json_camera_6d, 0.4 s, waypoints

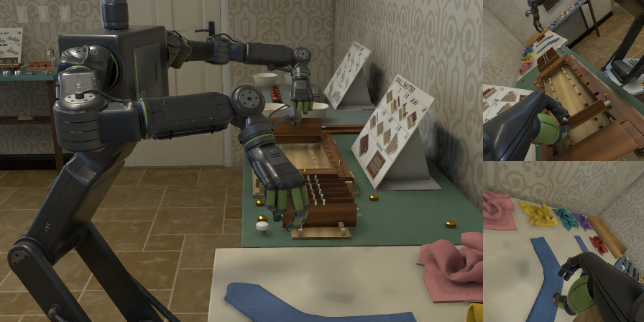R 81 107 1098, 2 96 30, 57 23 -79, 32, tips 15 24 124, 24 70 125, 6 70 125, -10 40 67, -21 39 59. L 184 -136 2023, -2 95 30, 1 -30 95, 4, tips 15 -38 125, 24 -56 126, 7 -57 125, -10 -43 56, -22 -42 50. Base. Camera 588, -2 -95 -30
{"right": {"position": [0.081, 0.107, 1.098], "rotation": [0.822, -0.182, 0.540, 0.569, 0.234, -0.788], "gripper": 0.032, "thumb": [0.015, 0.024, 0.124], "index": [0.024, 0.070, 0.125], "middle": [0.006, 0.070, 0.125], "ring": [-0.010, 0.040, 0.067], "little": [-0.021, 0.039, 0.059]}, "left": {"position": [0.184, -0.136, 2.023], "rotation": [-1.000, -0.021, 0.008, 0.013, -0.297, 0.955], "gripper": 0.004, "thumb": [0.015, -0.038, 0.125], "index": [0.024, -0.056, 0.126], "middle": [0.007, -0.057, 0.125], "ring": [-0.010, -0.043, 0.056], "little": [-0.022, -0.042, 0.050]}, "base": [0.000, 0.000, 0.000]}

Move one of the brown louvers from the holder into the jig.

{"right": {"position": [0.081, 0.107, 1.098], "rotation": [0.822, -0.182, 0.540, 0.569, 0.236, -0.788], "gripper": 0.032, "thumb": [0.015, 0.024, 0.124], "index": [0.024, 0.070, 0.125], "middle": [0.006, 0.070, 0.125], "ring": [-0.010, 0.040, 0.067], "little": [-0.021, 0.039, 0.059]}, "left": {"position": [0.184, -0.124, 2.027], "rotation": [-1.000, -0.022, 0.008, 0.015, -0.303, 0.953], "gripper": 0.000, "thumb": [0.019, -0.057, 0.118], "index": [0.021, -0.045, 0.122], "middle": [0.006, -0.049, 0.122], "ring": [-0.010, -0.044, 0.055], "little": [-0.021, -0.041, 0.051]}, "base": [0.000, 0.000, 0.000]}
